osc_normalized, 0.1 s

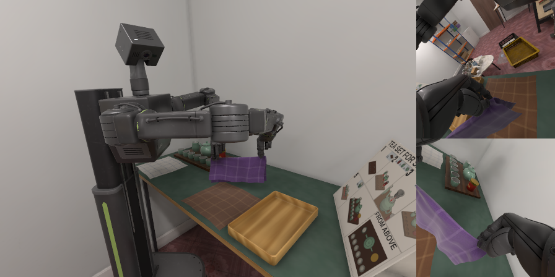R 519 80 173, 0 0 -100, -2 100 0, 0, tips 16 35 103, 21 43 106, 5 37 104, -9 36 47, -18 35 42. L 317 77 172, 0 0 -100, -2 100 0, 0, tips 12 -44 100, 20 -48 105, 2 -46 105, -9 -36 47, -18 -35 43. Base. Camera 369 -721 483, -9 96 -27, 99 8 -6

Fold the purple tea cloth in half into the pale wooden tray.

[0.013, -0.018, 0.001, -0.008, -0.012, 0.014, 1.00, 0.000, 0.000, 0.000, 0.000, 0.000, 0.000, 0.000, 0.000, 0.000, 0.000, 0.000, 0.000, 0.000, 0.000, 0.000, 0.011, -0.044, 0.001, -0.012, 0.008, 0.031, 1.00, 0.000, 0.000, 0.000, 0.000, 0.000, 0.000, 0.000, 0.000, 0.000, 0.000, 0.000, 0.000, 0.000, 0.000, 0.000, 0.000, 0.000, 0.000]
